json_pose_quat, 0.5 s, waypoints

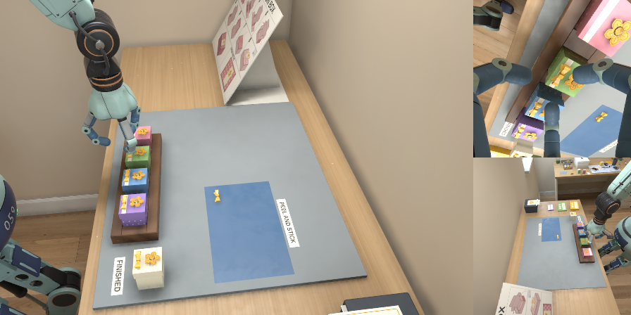R 338 52 105, 1 0 -100, 100 -9 1, 47, tips 0 -31 133, 28 16 133, -27 15 133. Base. Camera 443 -677 673, 15 74 -66, 98 -20 1
{"arm": {"position": [0.338, 0.052, 0.105], "rotation": [0.003, 0.738, 0.675, 0.002], "gripper": 0.047, "thumb": [0.000, -0.031, 0.133], "index": [0.028, 0.016, 0.133], "middle": [-0.027, 0.015, 0.133]}, "base": [0.000, 0.000, 0.000]}

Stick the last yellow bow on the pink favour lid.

{"arm": {"position": [0.345, 0.047, 0.116], "rotation": [0.006, 0.734, 0.679, 0.001], "gripper": 0.046, "thumb": [0.000, -0.030, 0.133], "index": [0.027, 0.015, 0.133]}, "base": [0.000, -0.001, 0.000]}
